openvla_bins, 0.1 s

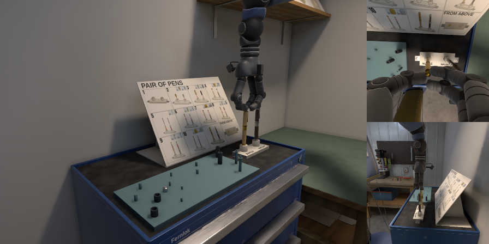R 219 -41 796, 2 97 23, 76 -17 62, 2, tips 0 -14 158, 15 13 160, -15 8 159. Base. Camera 312, -2 -97 -23

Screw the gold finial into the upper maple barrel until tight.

128 128 127 129 164 136 0 128 128 128 128 128 128 128 128 128 128 128 128
